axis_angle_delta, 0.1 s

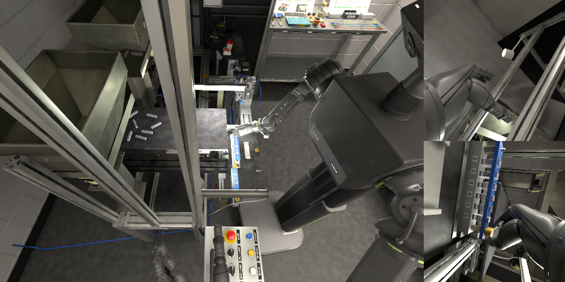R 262 -390 915, 34 -69 -64, 90 44 0, 9, tips 13 24 105, 13 55 105, 6 36 62, -9 33 56, -18 33 50. L 548 193 1457, 15 -98 13, -88 -19 -43, 81, tips 13 10 103, 18 -89 104, 3 -89 105, -11 -90 102, -24 -88 86. Base. Camera 533 235 1793, -11 -55 -83, -99 17 2

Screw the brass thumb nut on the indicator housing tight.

right position: 0.0 0.0 0.0; gripper: 0.0; thumb: 0.4 3.3 -1.6; index: 0.6 -3.1 -1.6; middle: 0.0 0.0 -0.3; ring: 0.0 0.0 -0.3; little: 0.1 0.0 -0.2
left position: 0.0 0.0 0.0; rotation: -0.12 -0.99 0.09 0.1
base: 0.0 0.0 0.0
